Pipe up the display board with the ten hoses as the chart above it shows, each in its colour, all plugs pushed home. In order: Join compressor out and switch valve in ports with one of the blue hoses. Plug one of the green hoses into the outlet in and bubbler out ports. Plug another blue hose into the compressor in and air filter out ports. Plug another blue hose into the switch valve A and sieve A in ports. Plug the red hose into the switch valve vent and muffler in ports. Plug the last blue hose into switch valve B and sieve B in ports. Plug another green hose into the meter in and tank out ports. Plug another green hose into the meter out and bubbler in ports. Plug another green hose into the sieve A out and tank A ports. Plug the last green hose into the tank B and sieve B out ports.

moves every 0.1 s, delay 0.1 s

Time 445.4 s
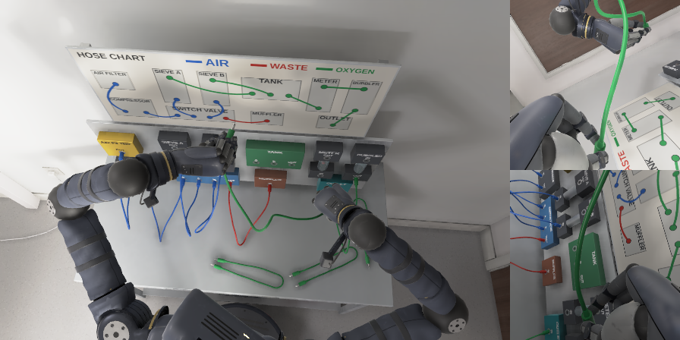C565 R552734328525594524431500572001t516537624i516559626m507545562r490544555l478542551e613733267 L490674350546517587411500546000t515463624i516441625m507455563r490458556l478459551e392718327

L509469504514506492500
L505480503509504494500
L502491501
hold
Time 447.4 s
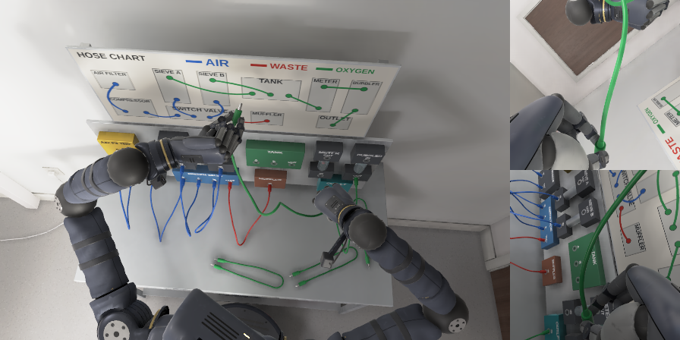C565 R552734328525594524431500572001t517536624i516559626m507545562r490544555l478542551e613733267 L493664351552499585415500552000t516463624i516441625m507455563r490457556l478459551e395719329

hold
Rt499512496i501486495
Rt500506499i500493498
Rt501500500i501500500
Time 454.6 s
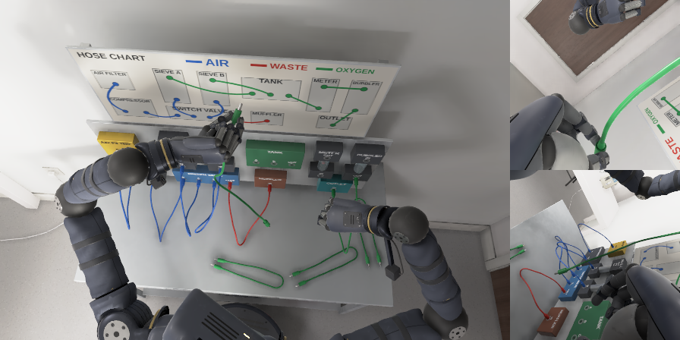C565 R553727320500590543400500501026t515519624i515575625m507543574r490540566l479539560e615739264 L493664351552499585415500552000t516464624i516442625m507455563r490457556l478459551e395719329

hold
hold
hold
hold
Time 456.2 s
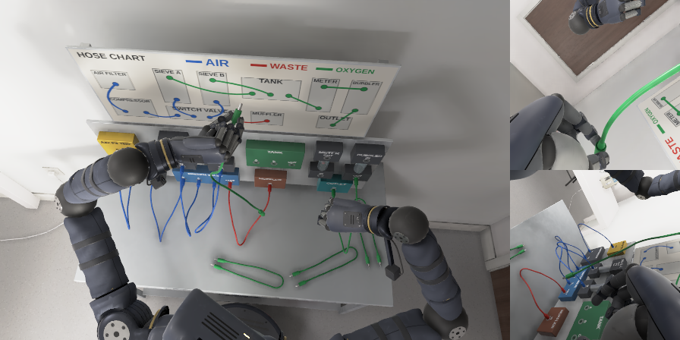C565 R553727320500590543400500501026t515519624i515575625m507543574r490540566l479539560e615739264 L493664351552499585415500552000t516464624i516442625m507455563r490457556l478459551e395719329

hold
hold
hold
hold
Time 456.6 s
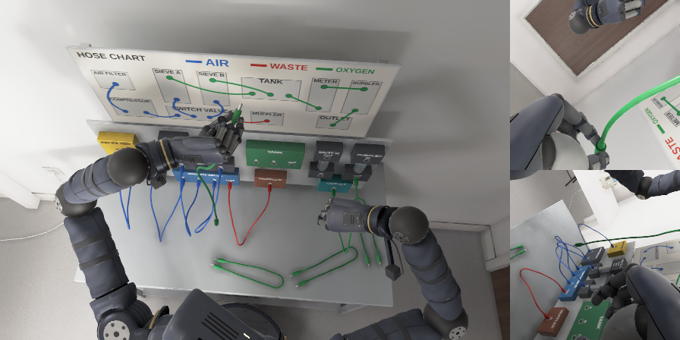C565 R553727320500590543400500501026t515519624i515575625m507543574r490540566l479539560e615739264 L493664351552499585415500552000t516464624i516442625m507455563r490457556l478459551e395719329

hold
hold
hold
hold
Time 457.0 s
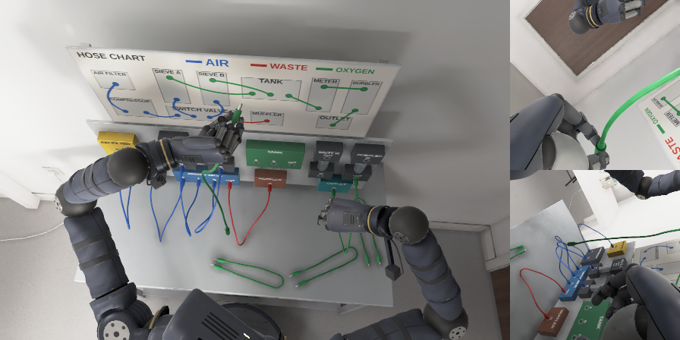C565 R553727320500590543400500501026t515519624i515575625m507543574r490540566l479539560e615739264 L493664351552499585415500552000t516464624i516442625m507455563r490457556l478459551e395719329

hold
hold
hold
hold
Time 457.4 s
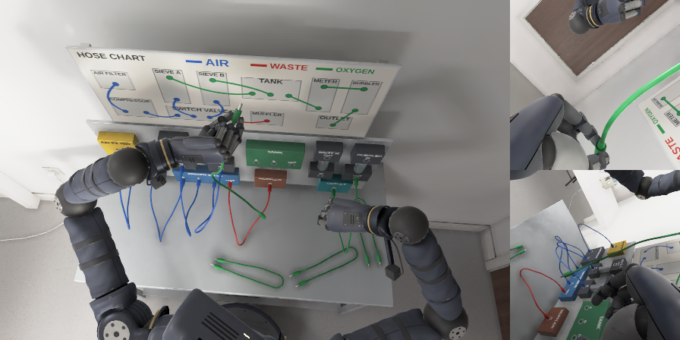C565 R553727320500590543400500501026t515519624i515575625m507543574r490540566l479539560e615739264 L493664351552499585415500552000t516464624i516442625m507455563r490457556l478459551e395719329

hold
hold
hold
hold
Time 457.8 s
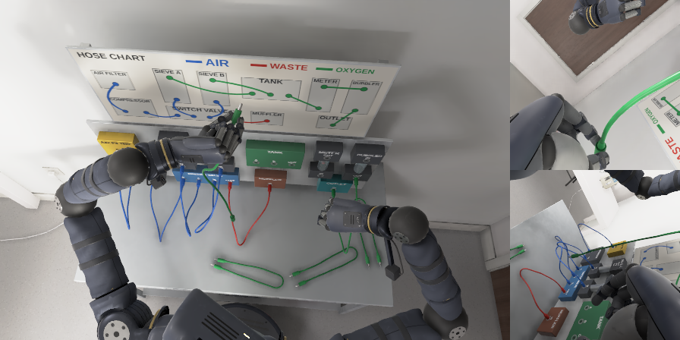C565 R553727320500590543400500501026t515519624i515575625m507543574r490540566l479539560e615739264 L493664351552499585415500552000t516464624i516442625m507455563r490457556l478459551e395719329

hold
hold
hold
hold
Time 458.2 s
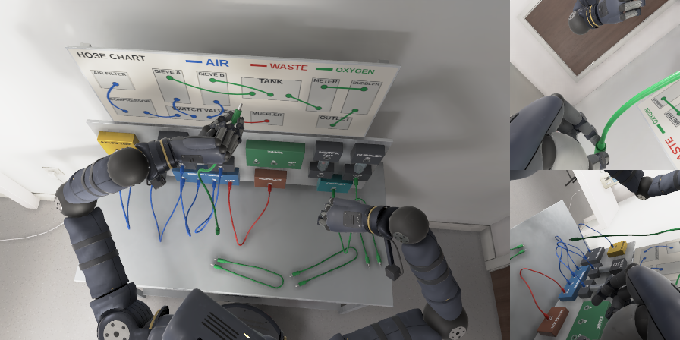C565 R553727320500590543400500501026t515519624i515575625m507543574r490540566l479539560e615739264 L493664351552499585415500552000t516464624i516442625m507455563r490457556l478459551e395719329

hold
hold
hold
hold
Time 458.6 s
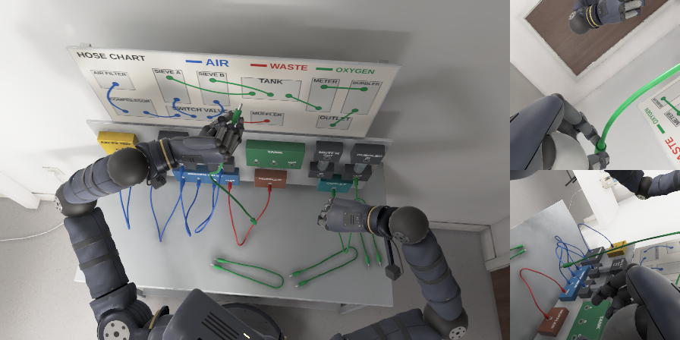C565 R553727320500590543400500501026t515519624i515575625m507543574r490540566l479539560e615739264 L493664351552499585415500552000t516464624i516442625m507455563r490457556l478459551e395719329

hold
hold
hold
Lt502471487
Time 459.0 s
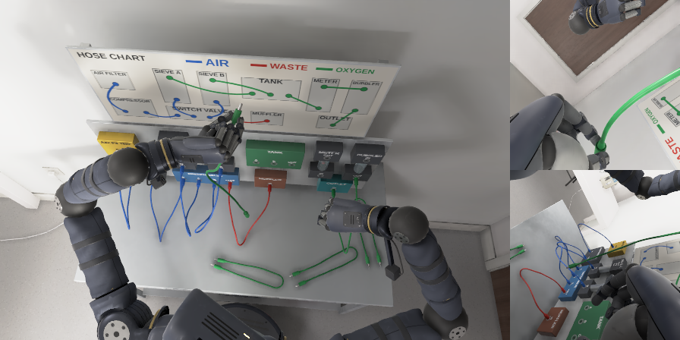C565 R553727320500590543400500501026t515519624i515575625m507543574r490540566l479539560e615739264 L493664351552499585415500552000t516464624i516442625m507455563r490457556l478459551e395719329

hold
hold
hold
hold
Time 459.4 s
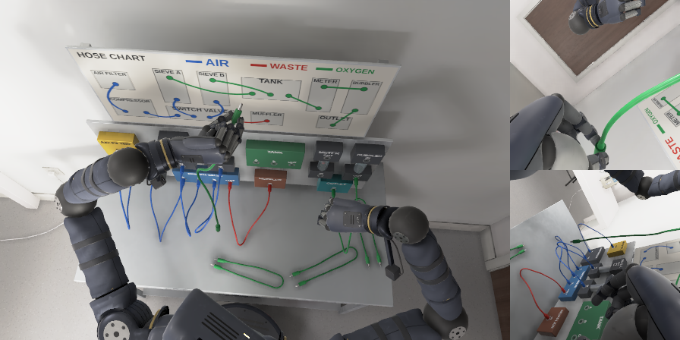C565 R553727320500590543400500501026t515519624i515575625m507543574r490540566l479539560e615739264 L493664351552499585415500552000t515464624i516442625m507455563r490457556l478459551e395719329

hold
hold
hold
hold
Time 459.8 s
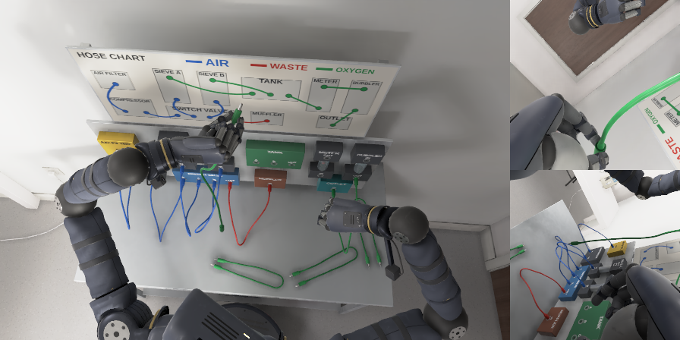C565 R553727320500590543400500501026t515519624i515575625m507543574r490540566l479539560e615739264 L493664351552499585415500552000t515464624i516442625m507455563r490457556l478459551e395719329

hold
hold
hold
hold
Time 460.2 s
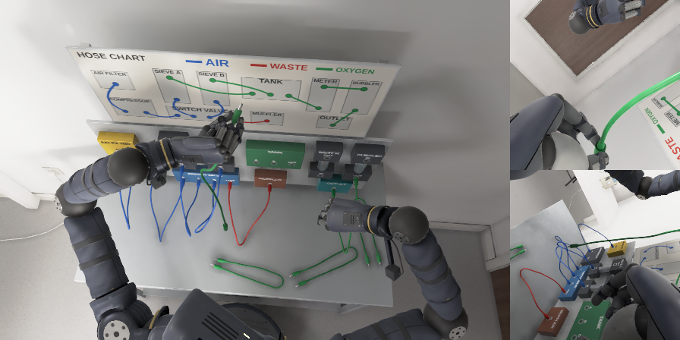C565 R553727320500590543400500501026t515519624i515575625m507543574r490540566l479539560e615739264 L493664351552499585415500552000t515464624i516442625m507455563r490457556l478459551e395719329

hold
hold
hold
hold
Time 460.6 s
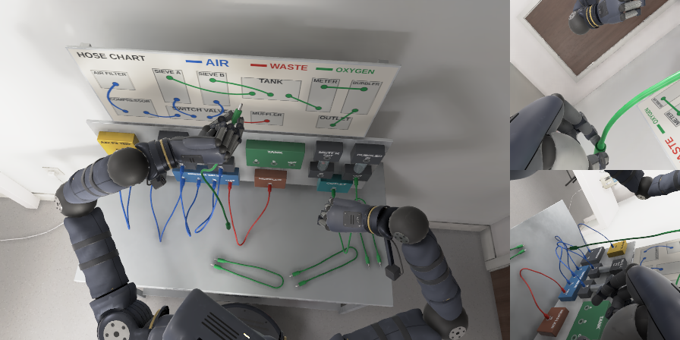C565 R553727320500590543400500501026t515519624i515575625m507543574r490540566l479539560e615739264 L493664351552499585415500552000t515464624i516442625m507455563r490457556l478459551e395719329

hold
hold
hold
hold
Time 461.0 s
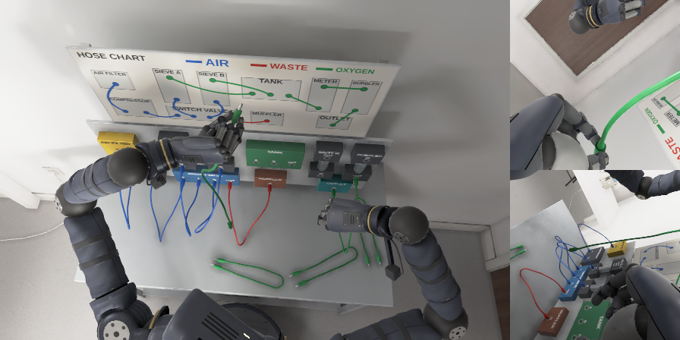C565 R553727320500590543400500501026t515519624i515575625m507543574r490540566l479539560e615739264 L493664351552499585415500552000t515464624i516442625m507455563r490457556l478459551e395719329

hold
hold
hold
hold
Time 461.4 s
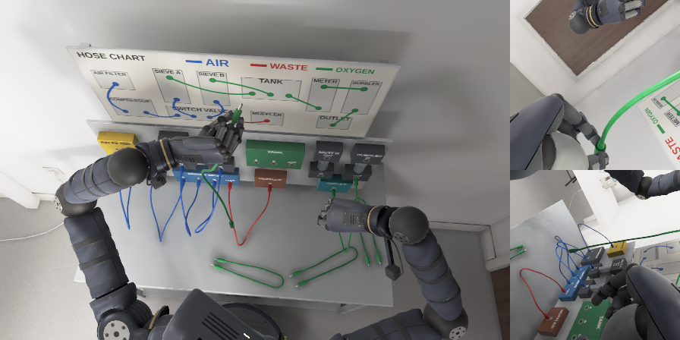C565 R553727320500590543400500501026t515519624i515575625m507543574r490540566l479539560e615739264 L493664351552499585415500552000t515464624i516442625m507455563r490457556l478459551e395719329

hold
hold
hold
hold
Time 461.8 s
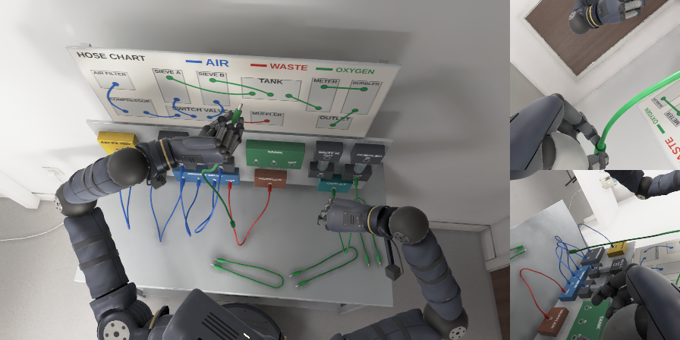C565 R553727320500590543400500501026t515519624i515575625m507543574r490540566l479539560e615739264 L493664351552499585415500552000t515464624i516442625m507455563r490457556l478459551e395719329

hold
hold
hold
hold
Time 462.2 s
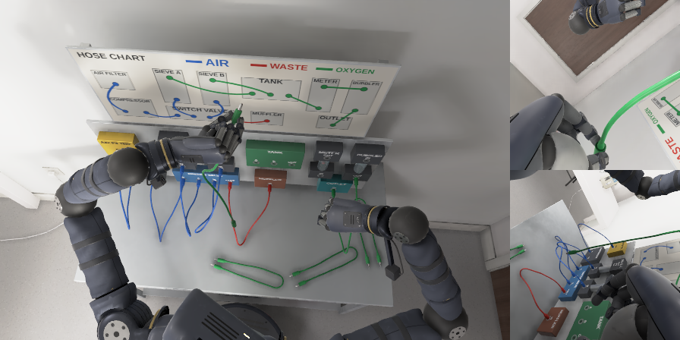C565 R553727320500590543400500501026t515519624i515575625m507543574r490540566l479539560e615739264 L493664351552499585415500552000t515464624i516442625m507455563r490457556l478459551e395719329

Lt504471486
hold
hold
hold
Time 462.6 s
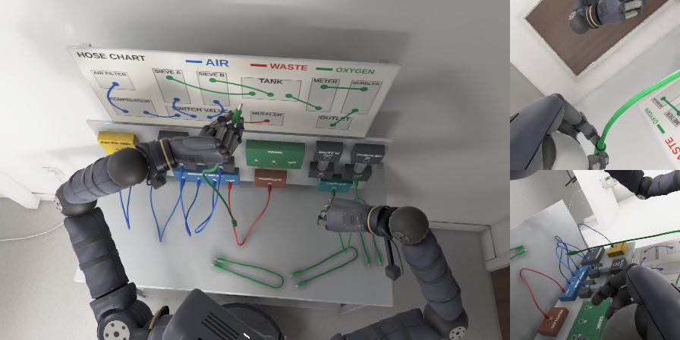C565 R553727320500590543400500501026t515519624i515575625m507543574r490540566l479539560e615739264 L493664351552499585415500552000t515464624i516442625m507455563r490457556l478459551e395719329

hold
hold
hold
hold
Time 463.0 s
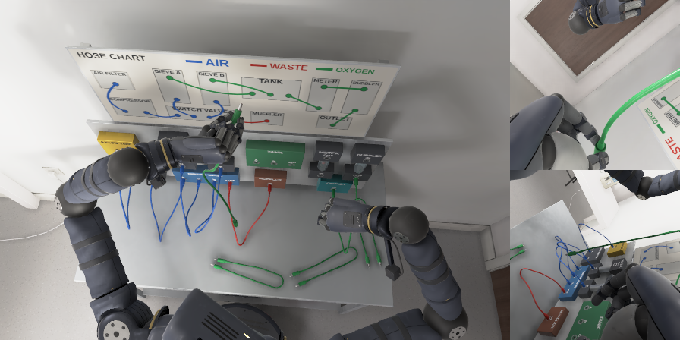C565 R553727320500590543400500501026t515519624i515575625m507543574r490540566l479539560e615739264 L493664351552499585415500552000t515464624i516442625m507455563r490457556l478459551e395719329

hold
hold
hold
hold
hold
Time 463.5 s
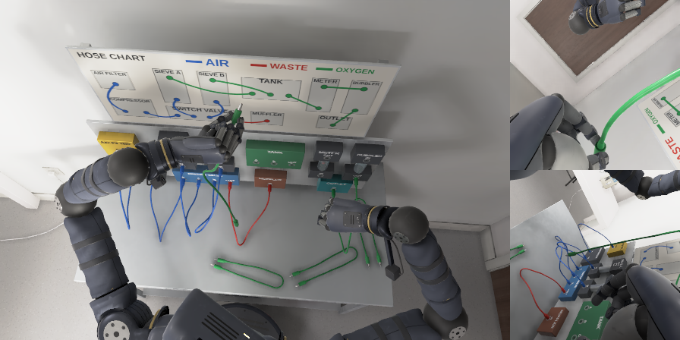C565 R553727320500590543400500501026t515519624i515575625m507543574r490540566l479539560e615739264 L493664351552499585415500552000t515464624i516442625m507455563r490457556l478459551e395719329

hold
hold
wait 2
R495504502497501500500t500503500i500497500
R488509506493503499500t500507499i500493499m500500499r500500499l500500499
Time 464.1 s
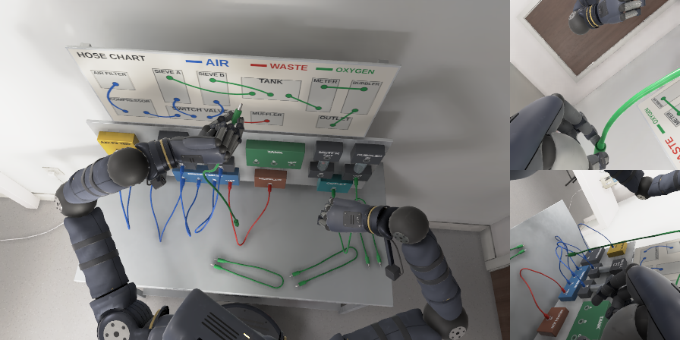C565 R552728320500591541400500502025t515519624i515575625m507543574r490540566l479539560e615739265 L493664351552499585415500552000t515464624i516442625m507455563r490457556l478459551e395719329

R477516511487506499500t500502500i500497500m499500500r499500500l500501500
R468522515482508499500t500508499i500493499m500500499r500500499l500500499
R460528519478511499500t500498501i500501501m500500501r500500501l500500501e481493536
R456533521475513500500
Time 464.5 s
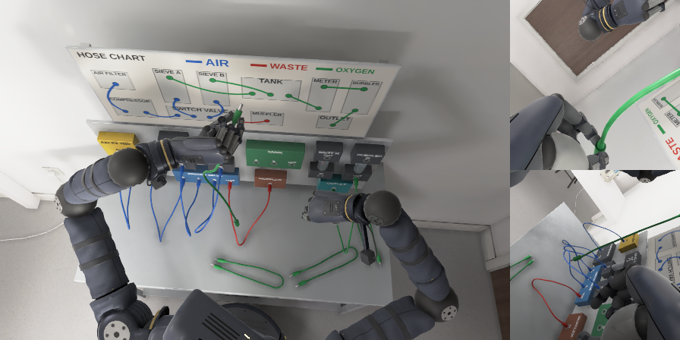C565 R542736325505598521401502511015t515526624i515568625m506543573r490540565l479539559e611738273 L493664351552499585415500552000t515464624i516442625m507455563r490457556l478459551e395719329

R454535521474513501500
R455536521474513502500
R456537521475514504500
R456537521475515505500
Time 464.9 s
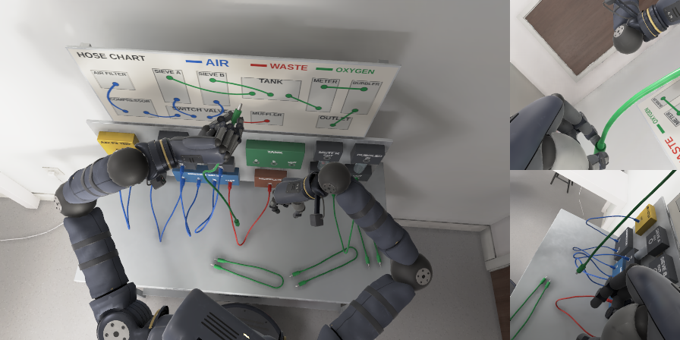C565 R520753333502597476405510530021t515521625i515572626m506543574r490540566l479539560e596740294 L493664351552499585415500552000t515464624i516442625m507455563r490457556l478459551e395718329

R456537520475515506500e474518526
R458537519476515507500
R462534514480514507500
R467529507484511506500
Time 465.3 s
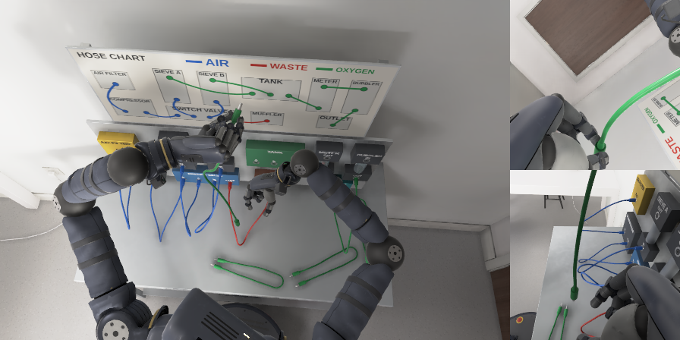C565 R501768340486582445412516546021t515521625i515572626m506543574r490540566l479539560e585749304 L493664351552499585415500552000t515464624i516442625m507455563r490457556l478459551e394718329

R475521498489508505500
R481515491494505503500
R487510487498503502500
R490507487
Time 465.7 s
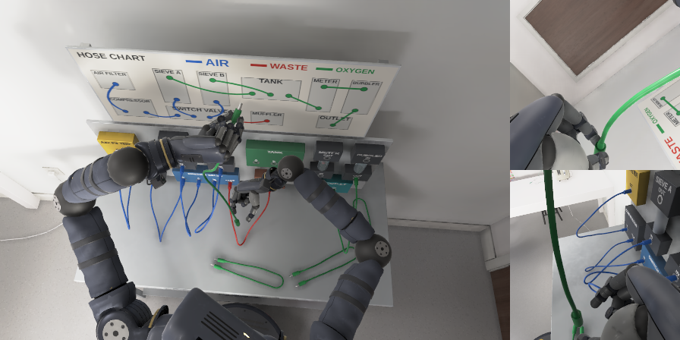C565 R492775337477574437416517551021t515521625i515572626m506543574r490540566l479539560e583755305 L493664351552499585415500552000t515464624i516442625m507455563r490457556l478459551e394718329

R494505490500500500500
R496503494e503497499
R499501497e503496499
Re502499499
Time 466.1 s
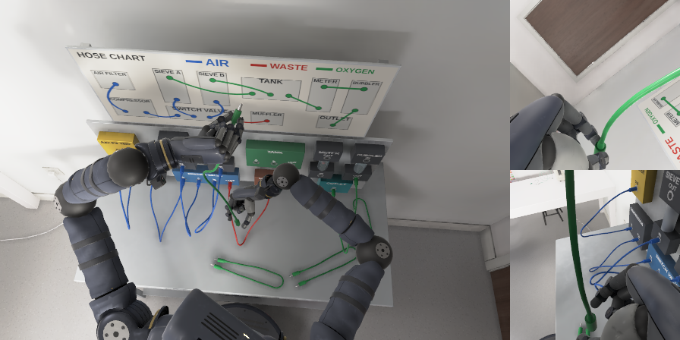C565 R490777333478574437416517551021t515521625i515572626m506543574r490540566l479539560e583755305 L493664351552499585415500552000t515464624i516442625m507455563r490457556l478459551e395718329

hold
hold
hold
R499500500
hold
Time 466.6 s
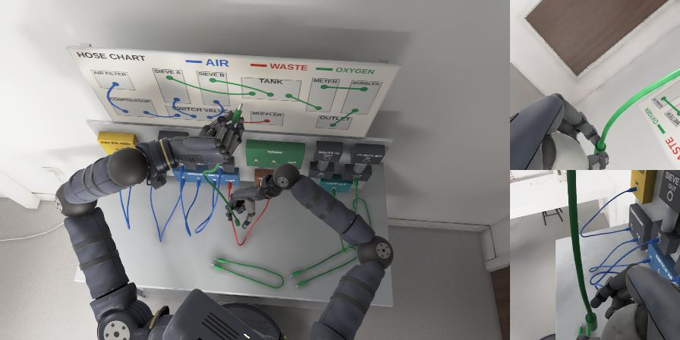C565 R490777333477574437416517551021t515521625i515572626m506543574r490540566l479539560e584755305 L493663351552499585415500552000t515464624i516442625m507455563r490457556l478459551e395719329

hold
R501500500502500502500t500506500i500493500
R501500501503500503500
Rt500506500i500493500
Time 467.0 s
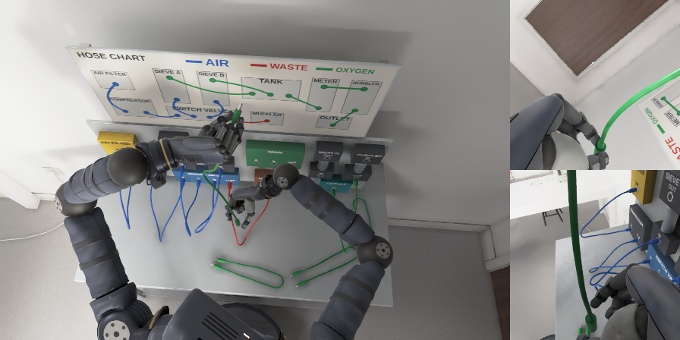C565 R490777334476575438415515551016t515524625i515568626m506543574r490540566l479539560e584756304 L493664351552499585415500552000t515464624i516442625m507455563r490457556l478459551e395719329

Rt499506500i500493500 Lt505471487
R500500500i500493500
Rt500505500i501492500
Rt500506500i501492500
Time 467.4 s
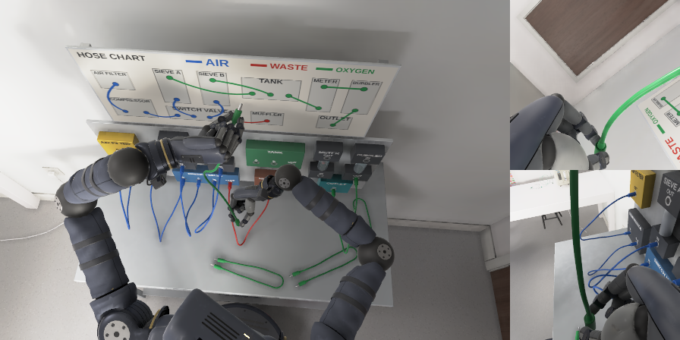C565 R490777334475575439415514551005t515531625i516559626m506543575r490540566l479539560e584756304 L493664351552499585415500552000t516464624i516442625m507455563r490457556l478459551e395719329

Rt500502499i500495499
Rt501513495i502486494m500500498r500501498l500500498
Rt503525490i505476488m500500497r500500497l501500497
Rt504533486i506470484m500500497r500500497
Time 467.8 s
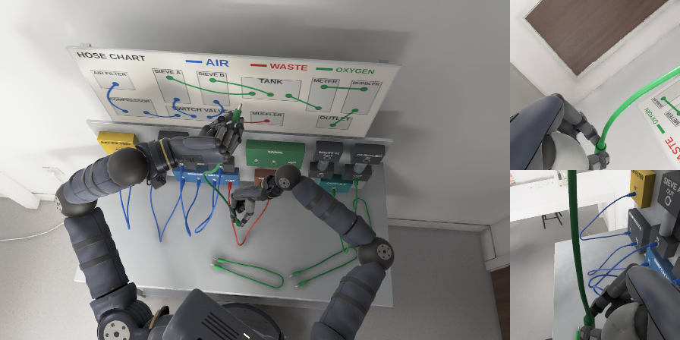C565 R490777334475575439415514551003t515532625i516556626m506543574r490540566l479539560e584756304 L493664351552499585415500552000t516464624i516442625m507455563r490457556l478459551e395719329

Rt504531486m500500497r500500497l501501497
Rm500500497r500500497
Rm500500497r500500497l500500498
Rt505530487m500500497r500500497l500500498
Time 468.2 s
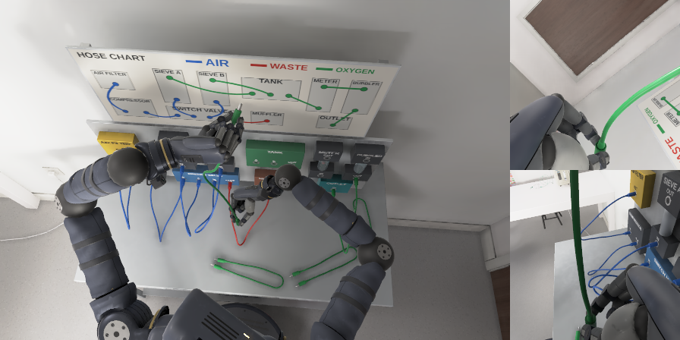C565 R490777334475575439415514551001t514534624i516556626m506543569r490540561l479540555e584756304 L493664351552499585415500552000t516464624i516442625m507455563r490457556l478459551e395719329

hold
Rm500500497r500501497l500501498
Rt504523491i504477489
Rt501508498i501492497m500500501r500500501l500499500
Rt500499500i500501500l500499501
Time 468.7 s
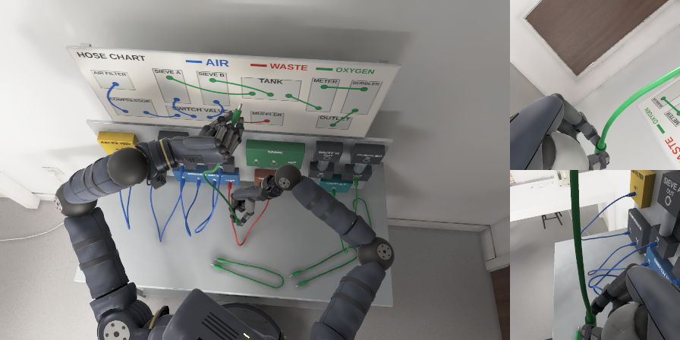C565 R490777334475575439415514551001t514534624i516556626m506543566r490541558l479541553e584756304 L493664351552499585415500552000t516464624i516442625m507455563r490457556l478459551e395719329

Rt500498500i500502500
Rt500497500i500502500 Lt503471487
Rt500496500i499503500
Rt501489500i499513499m500500502r500500502l500500502
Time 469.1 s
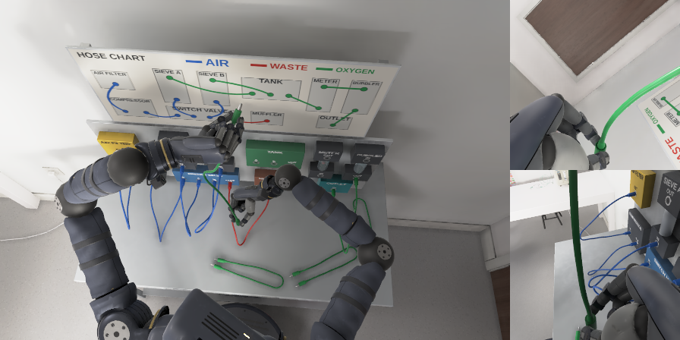C565 R490777334475575439415514551007t514530624i516559626m506544568r491540560l478540554e584756304 L493664351552499585415500552000t516464624i516442625m507455563r490457556l478459551e395719329

Rt501491500m500500505
Rt501495500m500500505r500500502
Rr500500502l500500502
Rm500500502
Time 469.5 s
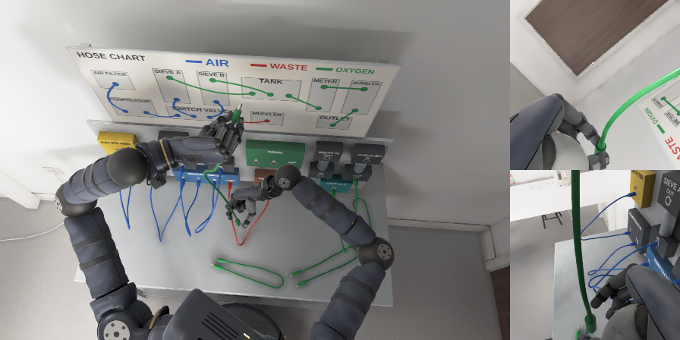C565 R490777334475575439415514551021t515522624i515571625m507543573r491540562l478540556e584756304 L493664351552499585415500552000t516464624i516442625m507455563r490457556l478459551e395719329

Rr500500502
Rr500500502l501500502
hold
Rr500500502
Rl500500501
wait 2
R501500500501500500500t500505500i500497500
hold
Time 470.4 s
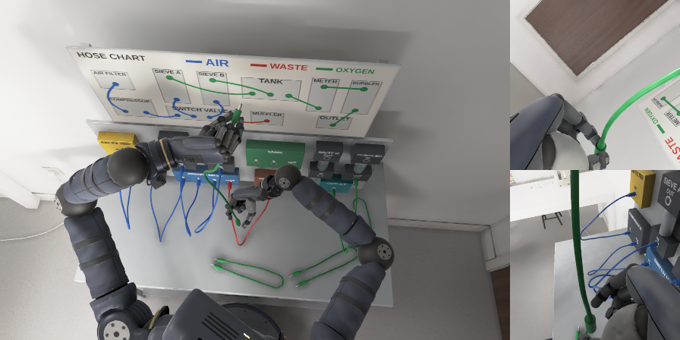C565 R490777334475575439415514551021t515522624i515572625m507543574r491540566l479539559e584756304 L493664351552499585415500552000t516464624i516442625m507455563r490457556l478459551e395719329

R501500500t500504500i500497500
Rt500504500i500497500
Rt500504500i500497500
Rt500504500i500497500
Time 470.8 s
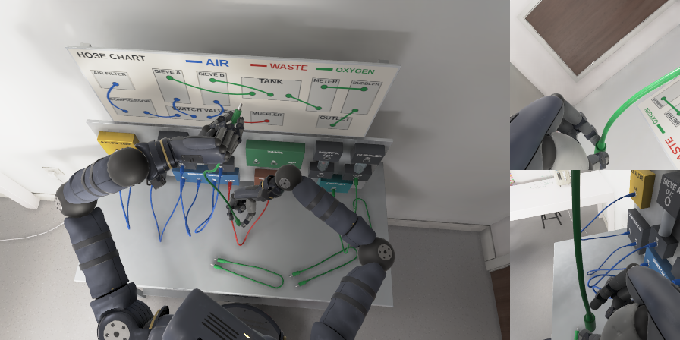C565 R491777334475576440415513551013t515528624i515568625m507543574r491540566l479539559e585756304 L493664351552499585415500552000t516464624i516442625m507455563r490457556l478459551e395719329

Rt500504500i500497500
Rt500504500i500497500
Rt500504500i500497500
Rt500504500i500496500
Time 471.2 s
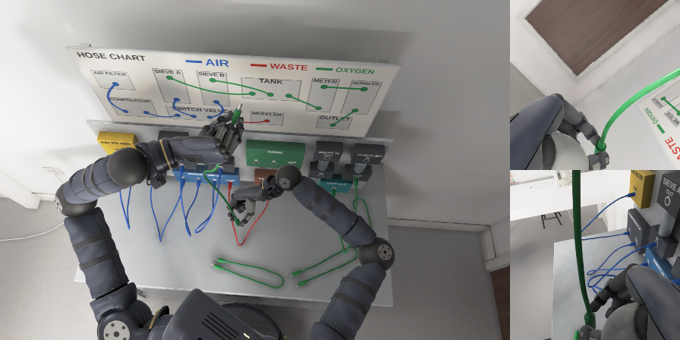C565 R491777334475576440415513551006t515533624i516564625m507543574r491540566l479539559e585756304 L493664351552499585415500552000t516464624i516442625m507455563r490457556l478459551e395719329

Rt500504500
Rt500504500i500496500
Rt500505498i500495498
Rt502516494i503484494m500500498r499500498l500500498
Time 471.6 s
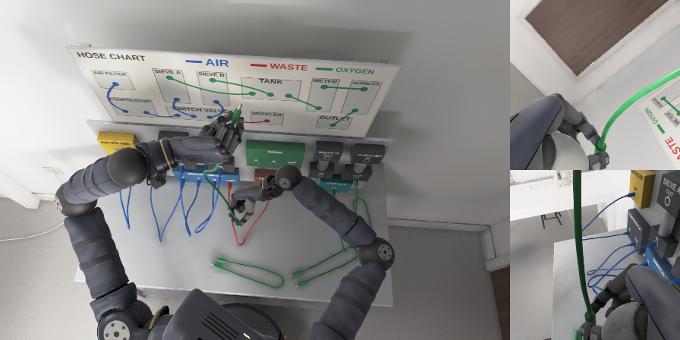C565 R491777334475576440415513551002t515536625i515562626m507543574r491540566l479539559e585756304 L493664351552499585415500552000t516464624i516442625m507455563r490457556l478459551e395719329

Rt503526488i505474488m500500497r500500497
Rt503528486i505473487m500500497r500500497l501500497
Rt503528487i505472487m500500497r500500497
Rm500500497r500500497l501501498
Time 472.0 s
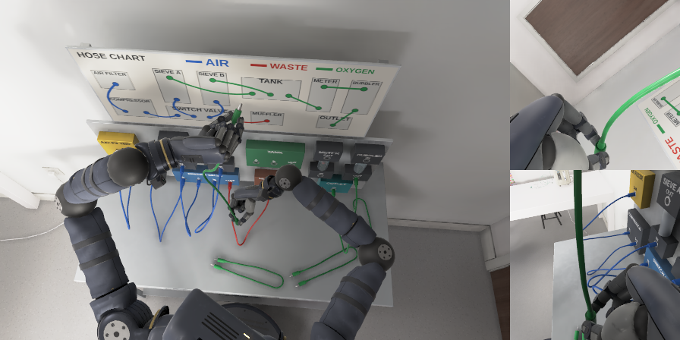C565 R491777334475576440415513551000t515538623i516561625m507544571r490540563l479540557e585756304 L493664351552499585415500552000t516464624i516442625m507455563r490457556l478459551e395719329

Rm500500497r500500497l500500498
Rm500500497r500500497l500500498
hold
Rm500500497r500501497l500501498 L501501500
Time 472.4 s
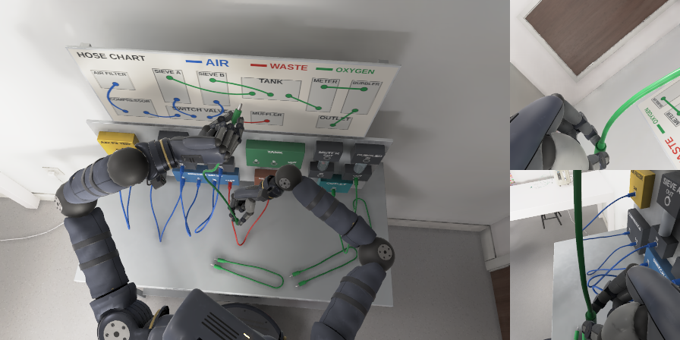C565 R491777334475576440415513551000t515538624i516560625m507544567r490540559l479540554e585756304 L493664351552499585415500552000t516464624i516442625m507455563r490457556l478459551e395719329

L502508501499499501500
R501501500501499500500t504527487m500500497l500501498 L504517502498498501500
R505503503504498500500m500501498r499501499 L507529503498497501500
R510506507509497501500 L510540504498496501500
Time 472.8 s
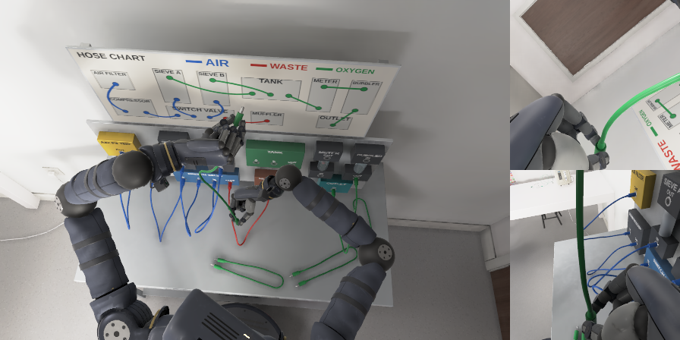C565 R491777334476577440415513550000t515538624i516560625m507544564r490541557l478541552e585756304 L494669351550501586414500550000t516464624i516442625m507455563r490457556l478459551e394720329

R517511511516494502500 L514551506497495502500
R524515514522492503500r500502499l500501499 L516557507495495503500
R531518518528491504500 L516560507495494503500
R537520521531491503500 L516560507495494502500e501522506
